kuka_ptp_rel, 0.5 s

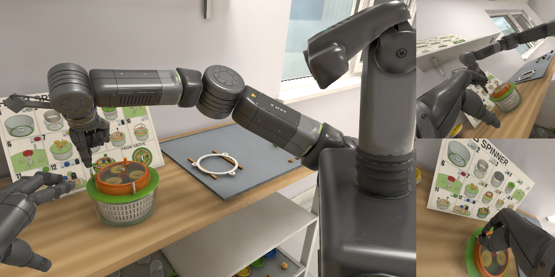R joints 126 -1 -105 51 83 -103 101, 642 -61 154, 0 0 -100, 54 -84 0, 2, tips 15 33 124, 16 56 126, 6 45 63, -10 43 56, -22 42 51. L joints 122 65 -109 99 5 48 91, 503 158 181, 15 -75 -64, -12 63 -77, 96, tips 15 12 123, 21 -106 124, 4 -106 125, -13 -107 122, -28 -104 102. Torso joints 171. Base. Camera 182 385 467, 30 -86 -40, -94 -34 2

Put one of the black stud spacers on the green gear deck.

R: PTP_REL {A1 0.07, A2 0.32, A3 0.05, A4 0.53, A5 0.00, A6 -0.06, A7 0.20}
R: GRIP(0.0)
